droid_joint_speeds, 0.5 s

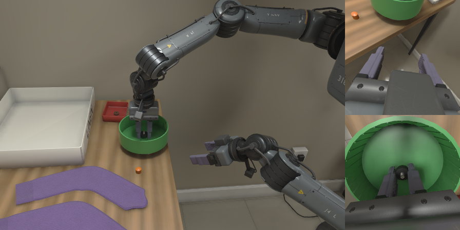R joints 96 16 -127 52 -64 26 -134, 643 -231 43, 0 1 -100, 100 -9 0, 25. L joints 13 12 -40 111 -30 -52 34, 471 -94 57, 55 -62 -57, -75 -67 0, 75. Torso joints 306. Base. Camera 716 547 649, -18 -81 -56, -98 18 5

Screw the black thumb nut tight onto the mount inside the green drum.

[-0.13, 0.02, 0.29, -0.12, -0.20, -0.20, 1.01, 1.00, 0.00, 0.00, 0.00, 0.00, 0.00, 0.00, 0.00, 0.21, 0.000, 0.000, 0.000, 0.000]
